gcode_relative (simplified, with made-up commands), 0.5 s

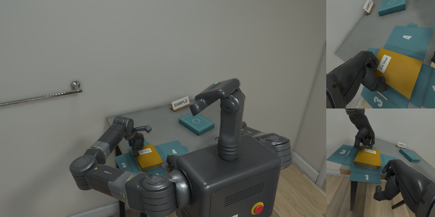R 389 -1 12, 34 21 -92, 90 -37 24, 27, tips 16 18 106, 16 76 108, 6 43 74, -10 40 66, -21 39 59. L 546 61 23, -24 -2 -97, -74 65 17, 27, tips 16 -18 107, 16 -75 107, 6 -44 75, -10 -40 66, -21 -39 59. Base. Camera -581 545 1073, 74 -39 -55, -46 -89 3

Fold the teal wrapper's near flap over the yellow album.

T1 G91 G1 X39.7 Y-6.6 Z3.9 A1.7 B-1.7 C-2.6 S27.2
T2 G91 G1 X0.0 Y0.0 Z0.0 A0.0 B0.0 C0.0 S35.1
